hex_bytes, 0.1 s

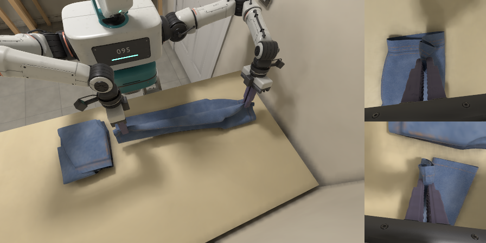R -172 642 286, 5 99 -14, -36 15 92, 6. L 354 658 446, 8 97 -23, 36 -24 -90, 7. Base. Camera 1521, 8 89 46, 100 -9 0

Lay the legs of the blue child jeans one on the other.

7FA85F8458287F7802F117FD7BB82F7BC800803F60800800800
